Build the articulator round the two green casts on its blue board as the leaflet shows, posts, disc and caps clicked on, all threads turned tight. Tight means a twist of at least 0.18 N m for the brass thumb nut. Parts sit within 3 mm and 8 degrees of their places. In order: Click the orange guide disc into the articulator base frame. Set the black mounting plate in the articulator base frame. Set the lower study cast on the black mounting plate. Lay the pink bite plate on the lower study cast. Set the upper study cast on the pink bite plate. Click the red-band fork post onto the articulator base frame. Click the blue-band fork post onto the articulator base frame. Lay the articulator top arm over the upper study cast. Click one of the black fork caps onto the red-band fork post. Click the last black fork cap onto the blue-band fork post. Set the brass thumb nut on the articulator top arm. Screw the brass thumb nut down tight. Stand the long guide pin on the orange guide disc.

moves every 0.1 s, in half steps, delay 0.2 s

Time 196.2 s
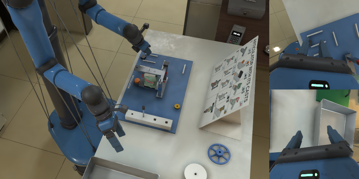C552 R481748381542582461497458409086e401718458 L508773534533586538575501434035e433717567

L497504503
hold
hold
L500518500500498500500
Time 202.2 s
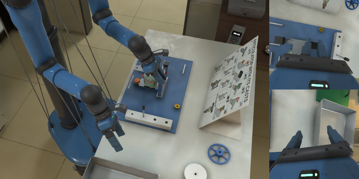C552 R481748381542582460497458409086e401718458 L528752463550585484471500404023e455715538

L501514502
L501504502501500504515
L500502500
hold
hold
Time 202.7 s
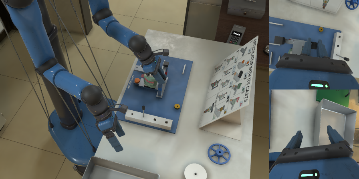C552 R482749381541582461497458409086e401718458 L528752463549586484471500404023e455715538

L498498501500500500500
hold
hold
hold
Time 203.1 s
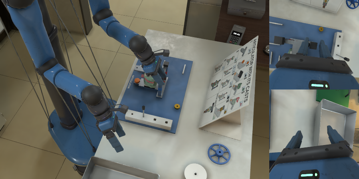C552 R481748381542582461497458409086e401718458 L528752464549586485471500404038e455715538

R514502514495480509497 L503476501
R529504529488458520500 L505450507498498501500
R540506542484442526500 L514446531494492500500
R547508548483432528500 L525458557489484500500
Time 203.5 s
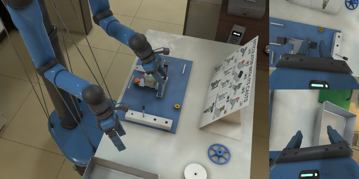C552 R486749385541584464520453414086e402718457 L529745465549586484472498404038e456715538

R549508552481426529500 L535484577486480501500
R549508554483424526490 L539506586484478502500
R551508553483424522500 L540516590482476503500
R550508551482422520496 L540516590482476503500
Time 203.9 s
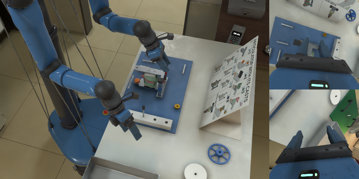C552 R495751395540588474566453442073e407718454 L535742480550585482485488402038e454717546

R548508550482422520500 L539514588484476502500
R548508550483422516496 L539514586484476502500
R548508550484420513500 L537514582482478503500
R549508552483420511497 L535514577484480502500
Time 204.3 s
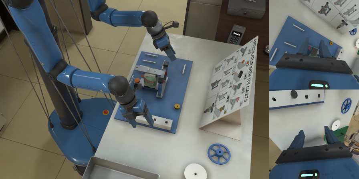C552 R507753407539591486592460498065e415717451 L544746499552583480504475403038e449718553

R549508554484420509500 L528512560487484501500
R549508552485420506496 L518510540492488501500
R550508549484418504500 L508504520
R548510550486418501496
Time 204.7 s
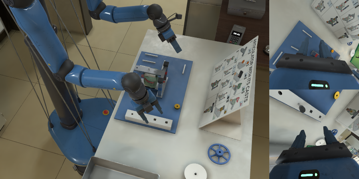C552 R519755420537593500572471563058e423715449 L551748514553582478517464408038e447718556

R548510550486418497500
R548512550485420495497
R549514552484420493500
R549516552486420491496
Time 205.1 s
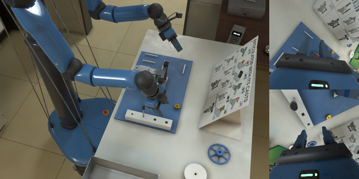C552 R529758429535593510528479594051e432712448 L551748513553582478517465408038e447718556

R549520552489418487500
R549526552488420486497
R547536548487424484500
R541544544489432483500
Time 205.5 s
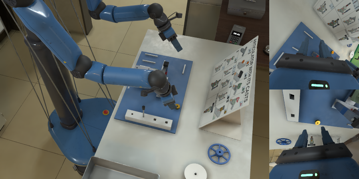C552 R540763441533592522466490593044e443707448 L551748514553582478517465408038e447718556

R527546530492452486500
R515544516496472491500
R505526507499488496500
hold
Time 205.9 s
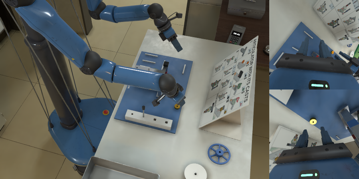C552 R547773448532590530433500574044e452702447 L551748514553582478517465408038e447718556

hold
R500520500
R500540500
R500540500
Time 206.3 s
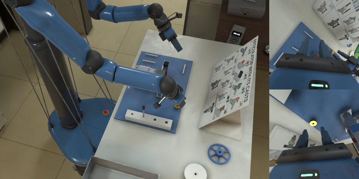C552 R547777448532590530432500573044e453701447 L551748514553582478517465408038e447718556

R499530498
R499516498
hold
R498500501
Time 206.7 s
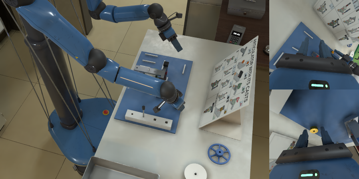C552 R547782448532590530432500573044e456699446 L551748513553582478517465408038e447718556

R498500501500500500476
hold
hold
hold
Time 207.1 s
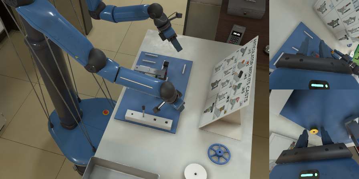C552 R547782448532590530432500573044e456699446 L551748514553582478517465408038e447718556

hold
hold
hold
hold
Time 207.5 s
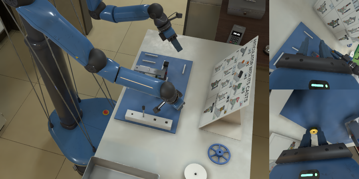C552 R547782448532590530432500573024e456699446 L551748513553582478517465408038e447718556

R500468500500500500495
R500436500
R497414503
R494400507
R491396510500498500500
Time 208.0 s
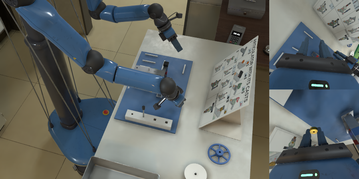C552 R547770448532590530432500573024e451703447 L551748513553582478517465408038e447718556

R487400516500496500500
R470420532501492502500
R453442549501488502500
R438470566500486500500
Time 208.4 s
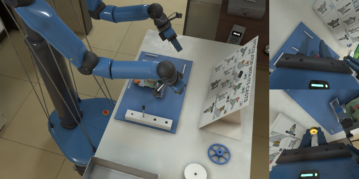C552 R541748454531590530429501570024e446706450 L551748513553582478517465408038e447718556

R429490576500484500500
R424500580501484502500
R426502579503484501500
R429502576502484499500
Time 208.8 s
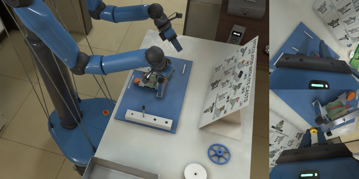C552 R528745468528590533422501563024e434712455 L551748514553582478517465408038e447718556

R433504570500484500500
R451514550501488502500
R471520531503494501500
R488514513502496499500
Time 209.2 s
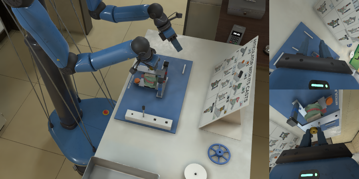C552 R514747482524590536416501554024e423716459 L551748514553582478517465408038e447718556

R497504503
hold
hold
hold
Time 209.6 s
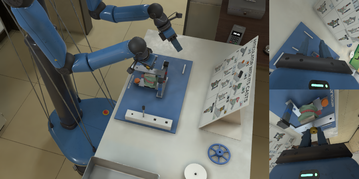C552 R512749484524590537415500553024e421716459 L551748513553582478517465408038e447718556

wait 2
R500502500
R500504500499500503500
R498508501
R500510500
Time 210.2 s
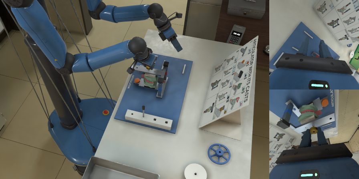C552 R512749484523590537415500553024e422716459 L551748514553582478517465408038e447718556

R500510500
R497508499
R497506499
hold
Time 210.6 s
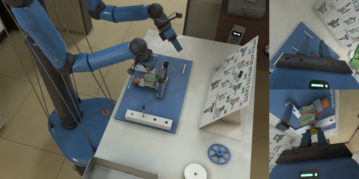C552 R512751484523590537415500553024e421716459 L551748514553582478517465408038e447718556

hold
R500502500500500500517
hold
hold
hold
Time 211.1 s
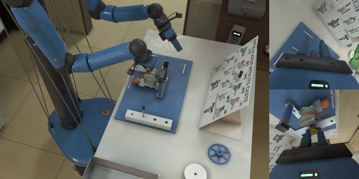C552 R512751484523590537415500553024e421716459 L551748514553582478517465408038e447718556

hold
hold
R500486500497496499500
R500466500495490498500
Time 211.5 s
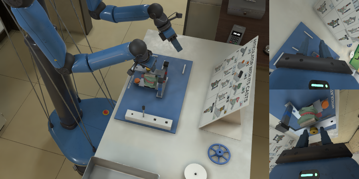C552 R512752484523590537415500553041e421716459 L551748513553582478517465408038e447718556

R500464500489472494500
R500484500478448487500
R499496498470430484500
R497502499471424486500
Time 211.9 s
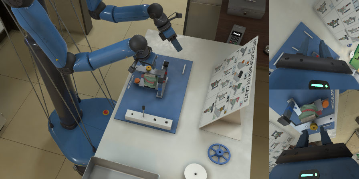C552 R512746484521592534408507538041e424715460 L551748513553582478517465408038e447718556

R499502498472424490500
R499500498473424491500
R497500499475422493500
R497500499476422494500
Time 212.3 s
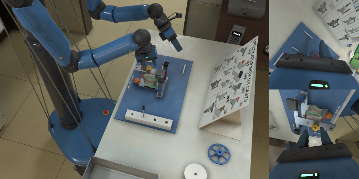C552 R512747484513596523404518479041e429714462 L551748514553582478517465408038e447718556

R497500499477422496500
R499500498478420500500
R499502498482420503500
R499500498483424505500
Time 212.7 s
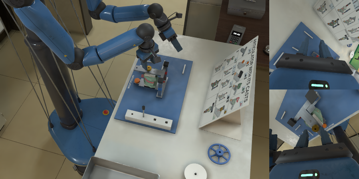C552 R512747483505599509441511420041e433712464 L551748514553582478517465408038e447718556

R497506499486438503500
R499516498493458503500
R499522498496478501500
R500522500498492501500
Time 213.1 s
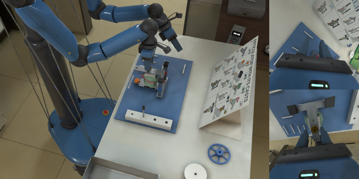C552 R511748483500600501481501402041e436711466 L551748514553582478517465408038e447718556

R498516501
R500510500
R500508500500502500479
hold
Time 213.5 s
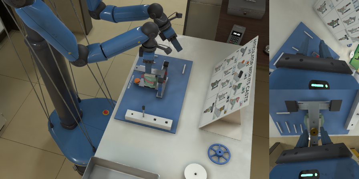C552 R511752483500600500487499401041e436711466 L551748513553582478517465408038e447718556

hold
hold
hold
hold
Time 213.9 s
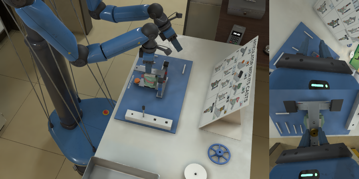C552 R511753483499600499486499401026e435711466 L551748514553582478517465408038e447718556

R500498500500500500493
R500498500500500500504
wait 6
R500498500499548498500
R500498500499598498500
R498498501500616500500
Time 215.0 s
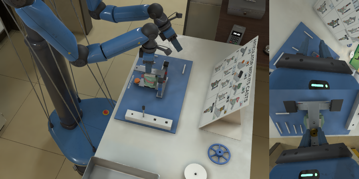C552 R511753483500600500472500404026e435711466 L551748514553582478517465408038e447718556

R498498501500618500500
R498498501500618500500
R498498501500616500500
R498498501500616500500
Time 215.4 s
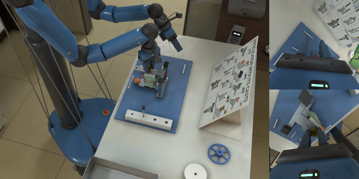C552 R511753483500600500407500462026e435711466 L551748513553582478517465408038e447718556

R500498500500616500500
R500498500500616500500
R500498500498618501500
R498498501498618501500
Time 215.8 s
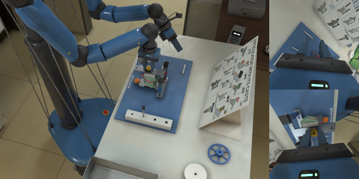C552 R511753483500600500418500558026e435711466 L551748514553582478517465408038e447718556

R498500501500618500500
R500500500500616500500
R500498500500616500500
R500498500499616498500
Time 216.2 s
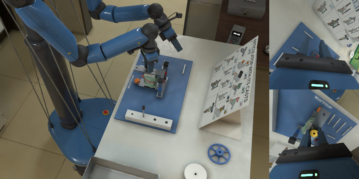C552 R511753483500600500484500599026e435711466 L551748513553582478517465408038e447718556

R500500500500618500500
R500500500500618500500
R498500501498616501500
R498500501500616500500
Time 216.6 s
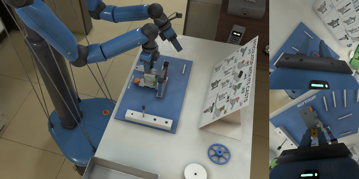C552 R511753483500600500575500566026e435711466 L551748514553582478517465408038e447718556

R498500501500618500500
R500500500500618500500
R498500501500616500500
R498500501500616500500
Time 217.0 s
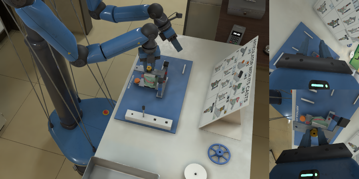C552 R512753483500600500598500482026e435711466 L551748513553582478517465408038e447718556

R500500500500610500510
R500500500500566500509
R498500501500512500500
R498500501500454500500
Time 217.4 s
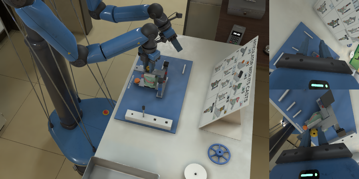C552 R511753483500600500570500429026e435711466 L551748514553582478517465408038e447718556

R500498500501406502500
R500498500501386502500
R500500500500384500500
R500500500500384500500
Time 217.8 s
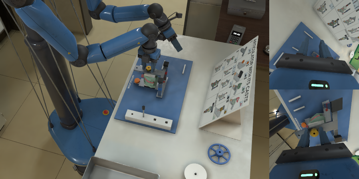C552 R511753483500600500600500490035e435711466 L551748514553582478517465408038e447718556

R500498500500382500500
R500498500500384500500
R500500500500384500500
R500500500500384500500
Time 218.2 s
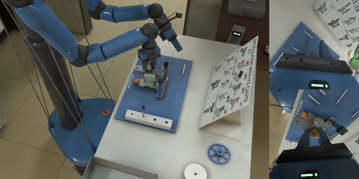C552 R511753483500600500570500572035e435711466 L551748514553582478517465408038e447718556

R500500500500384500500
R500500500500384500500
R498500501500382500500
R497500499500382500500
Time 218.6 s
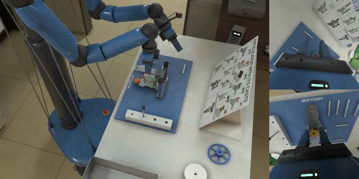C552 R511753483500600500487500599035e435711466 L551748514553582478517465408038e447718556

R500498500500384500500
R500498500498384501500
R500500500498384501500
R500500500501384502500
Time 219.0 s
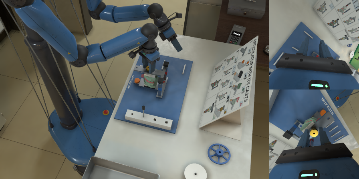C552 R511753483500600499415500552035e435711466 L551748514553582478517465408038e447718556

R500500500501384502500
R500500500500384500500
R500498500500384500500
R500498500500384500500
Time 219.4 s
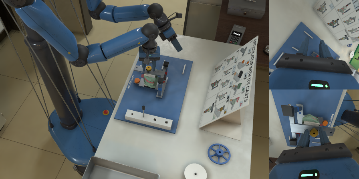C552 R511753483500600500403499477035e435711466 L551748514553582478517465408038e447718556

R500500500500384500500
R498500501500384500500
R498500501500390500485
R500500500500432500500
